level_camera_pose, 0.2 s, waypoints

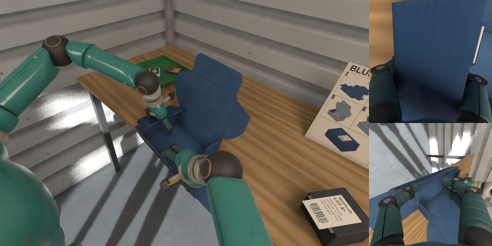R -27 493 389, -40 70 59, -44 -71 54, 44, tips 0 -31 146, 12 30 147, -12 30 146. L -82 587 662, 12 96 24, 63 11 -77, 67, tips 0 42 146, 12 -43 146, -12 -43 147. Base. Camera 1424, 0 65 76, 100 0 0
R493623347460570559456429554044t500500500i500500500m500500500 L480647415512596524563511423067t500500500i500500500m500500500 B500500500

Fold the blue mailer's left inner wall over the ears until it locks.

R493623347459570559455429554044 L480651415512596524563511423068t500501500i500501500
